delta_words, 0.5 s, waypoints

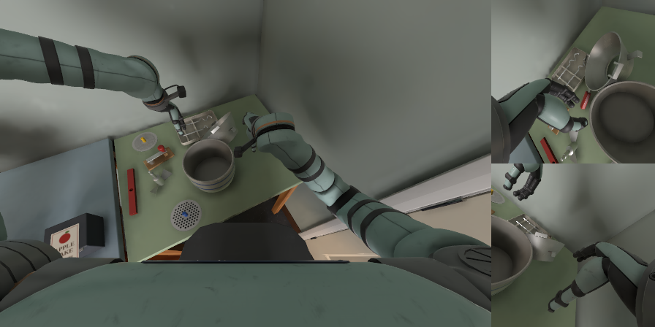R 13 407 333, -6 98 20, -26 -20 94, 81, tips 13 -10 103, 18 89 104, 3 90 105. L -216 423 370, 21 90 -39, 25 -43 -87, 30, tips 13 -18 104, 20 -60 106, 5 -60 105. Base. Camera 641, 0 87 49, 100 0 0

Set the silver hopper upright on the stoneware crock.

R right 0t500500500 L left 9 away 12 tipaway 10 cw 31 tipright 8t500500500i500500500m500500500 B500500500
